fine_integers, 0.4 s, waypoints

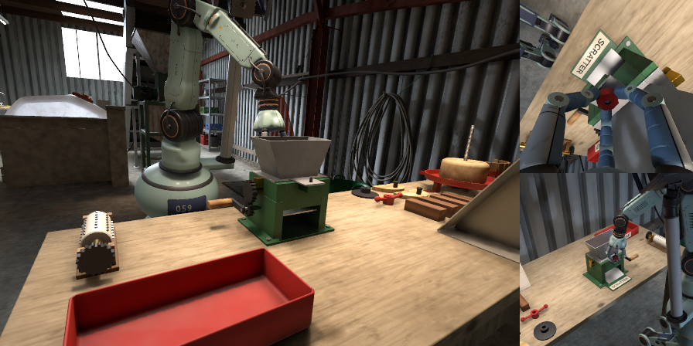R 321 177 171, 16 3 -99, 97 17 16, 25, tips 0 -19 145, 18 11 146, -18 10 145. Base. Camera 996 -246 314, -85 48 -22, 49 87 5
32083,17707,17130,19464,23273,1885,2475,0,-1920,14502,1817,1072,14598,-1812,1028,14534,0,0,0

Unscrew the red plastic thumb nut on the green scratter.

32100,17555,17223,16674,25526,2055,955,0,480,13102,-1483,-928,12098,1388,-672,12234,0,1,-1
